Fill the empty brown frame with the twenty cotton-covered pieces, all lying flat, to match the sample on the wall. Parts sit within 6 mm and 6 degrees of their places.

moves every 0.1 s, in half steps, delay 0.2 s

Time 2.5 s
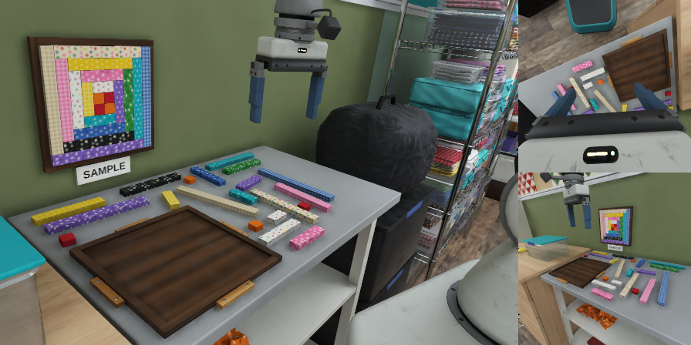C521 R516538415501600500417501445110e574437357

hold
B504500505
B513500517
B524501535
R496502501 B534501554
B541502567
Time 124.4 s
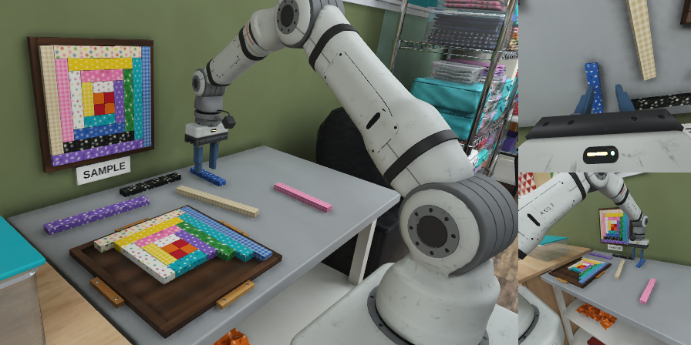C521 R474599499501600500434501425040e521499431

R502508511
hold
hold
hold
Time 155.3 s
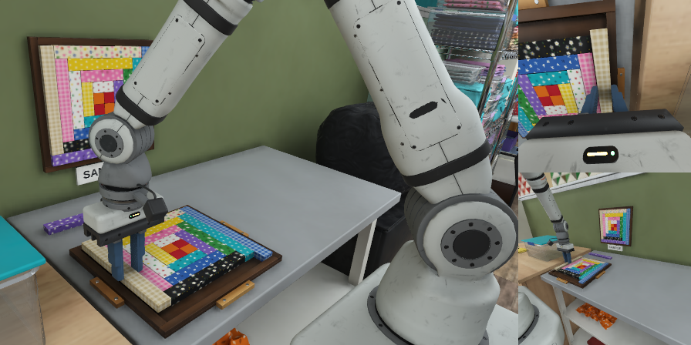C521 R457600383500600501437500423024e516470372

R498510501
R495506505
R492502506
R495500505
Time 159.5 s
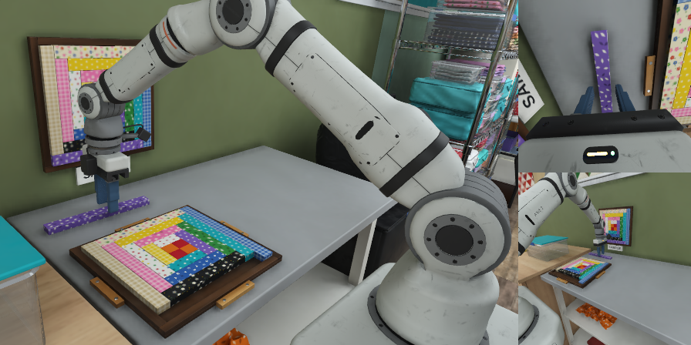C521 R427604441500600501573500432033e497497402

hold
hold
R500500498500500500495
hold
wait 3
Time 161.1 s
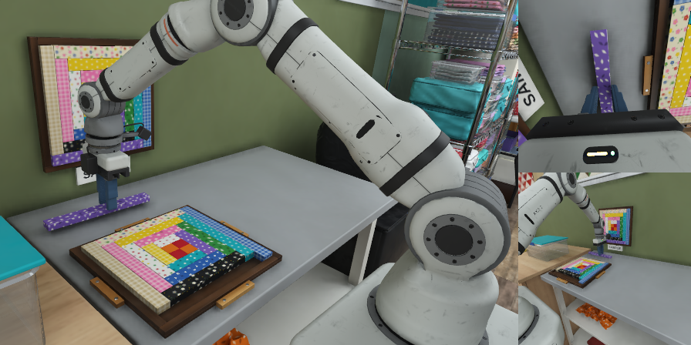C521 R431599439500600501574500432024e499493400

R579474435500498500500
R592480425
R595486422499498498500
R597488421499498498500
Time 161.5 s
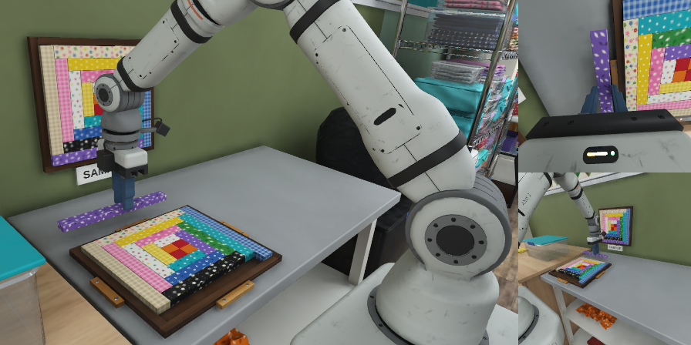C521 R447594425500600501574501433024e510479392

R597490421
R597488421498498500500
R597488421498498500500
R597492422
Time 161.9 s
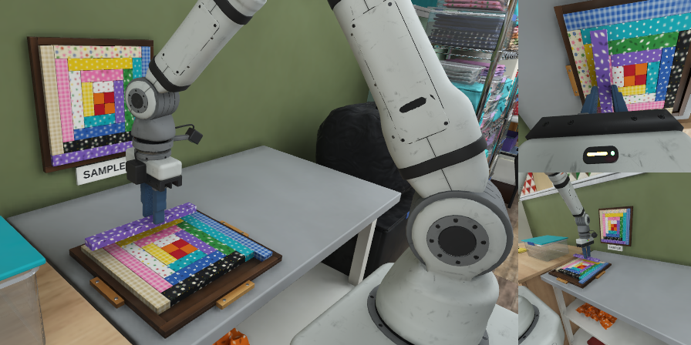C521 R464592411500600501575500434024e523467383

R597496422500498498500
R592506425500496498500
R584512432
R569520445498498500500
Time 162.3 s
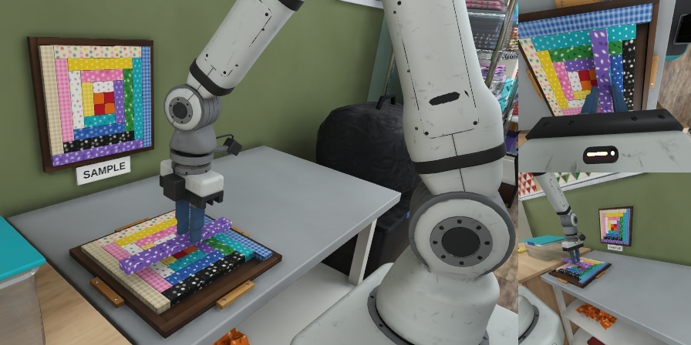C521 R483591396500600501576501435024e537459375

R553522457
R533520473
R518514484
R508506494
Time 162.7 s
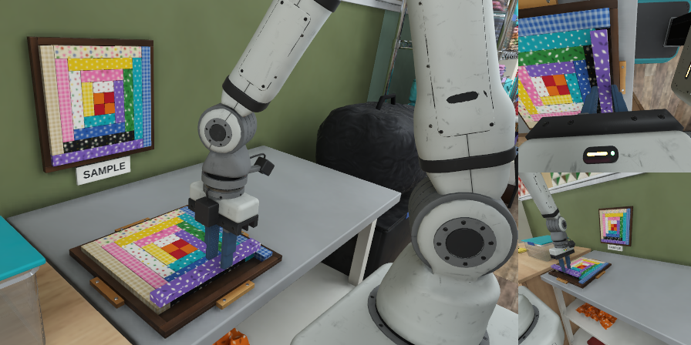C521 R495596386500600500577500436024e541458371

hold
hold
R500510502
R501520502
R501518504
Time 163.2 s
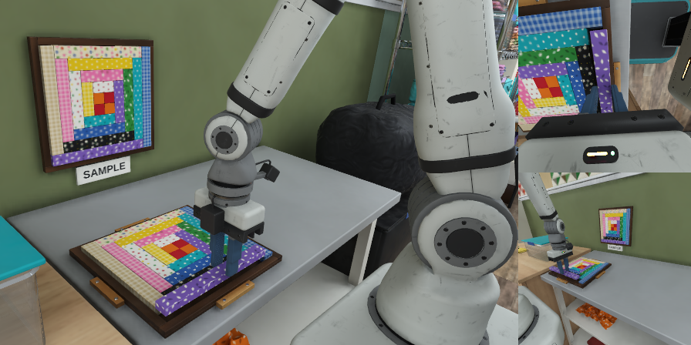C521 R496596386500600500577500436024e540458371

R501510504
R500502510
R498502516
hold
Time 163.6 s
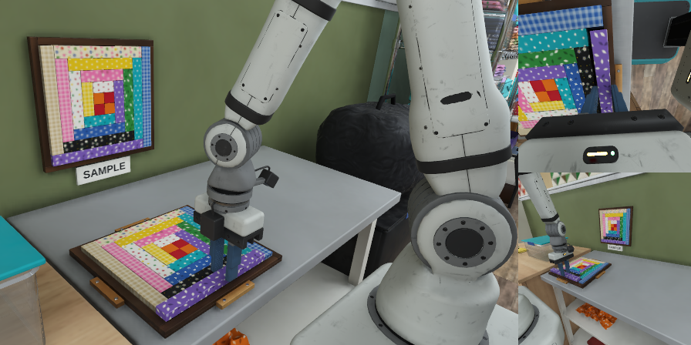C521 R496600386500600500577500436024e537459373

R499504504
R500508502
R500512500
hold
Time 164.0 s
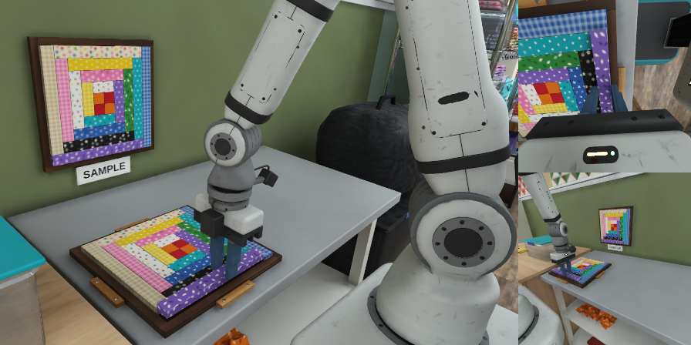C521 R495600388500600500577500436024e536459374

hold
hold
R500500500500500500510
R500500500500500500509
hold
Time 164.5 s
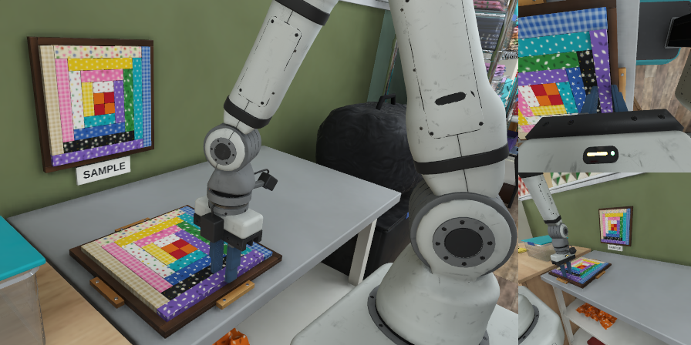C521 R495601388500600500577500436024e535460374

hold
hold
hold
R500490502500500500537
R497478505
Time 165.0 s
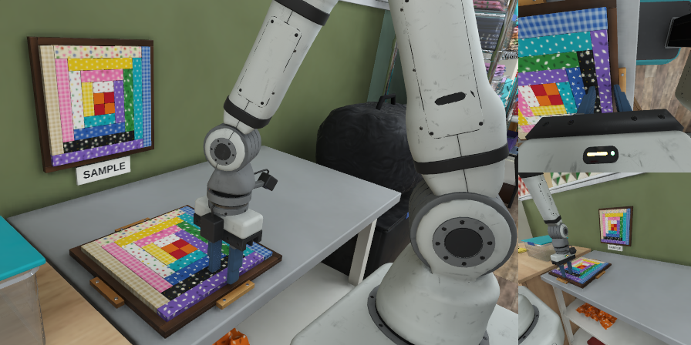C521 R495602388500600500577500436033e535460374

R485454519
R474434533
R457412549
R449400560
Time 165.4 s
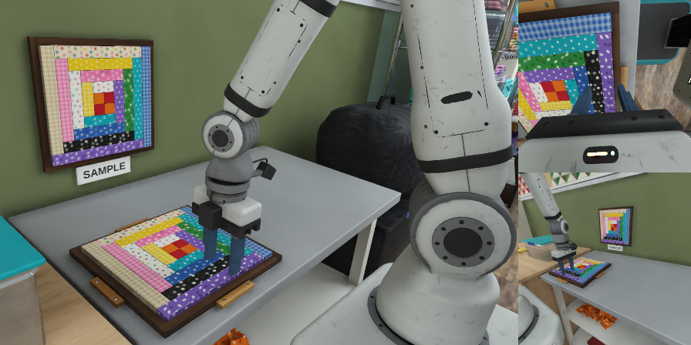C521 R493593392500600500577500436057e542458373

R446402563
R450412562
R457432551
R466450539500498500500
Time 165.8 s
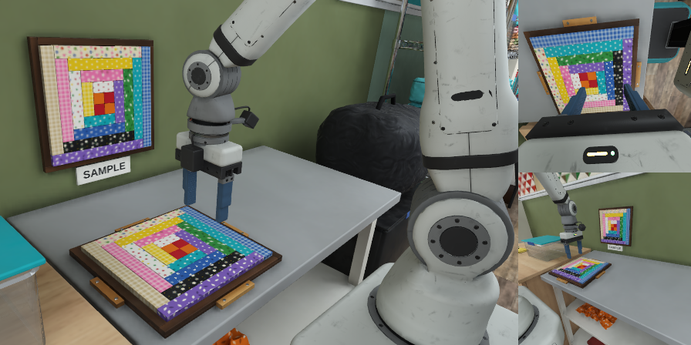C521 R483574404500600500577500436070e547456373

R477470525
R488484516
R494494507
hold
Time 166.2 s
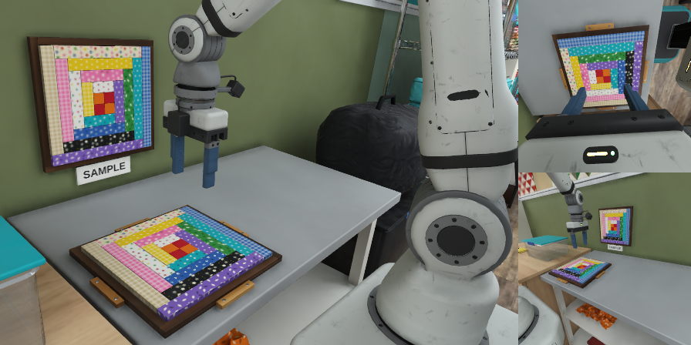C521 R478567410500600500577500437070e546457374

hold
hold
hold
hold
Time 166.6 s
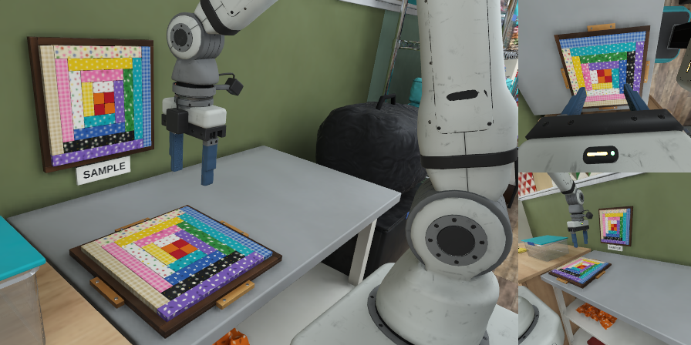C521 R477567410500600500577500437070e546457374

hold
hold
hold
hold
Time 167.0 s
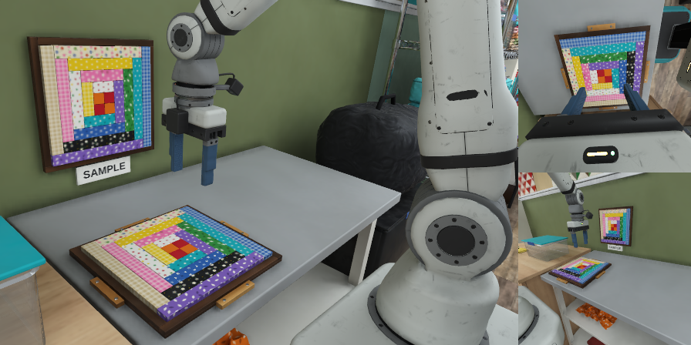C521 R477567410500600500577500437070e546457374

hold
hold
hold
hold
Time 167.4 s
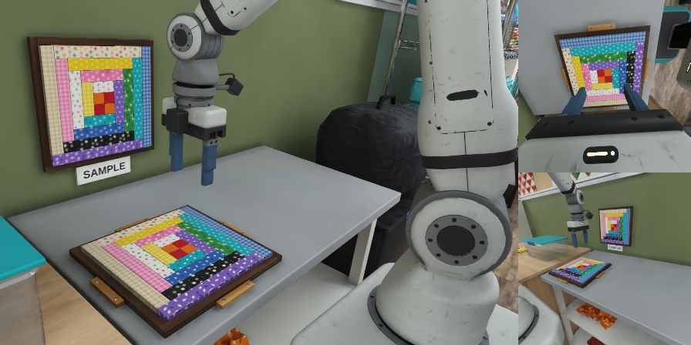C521 R477567410500600500577500437070e546457374

done
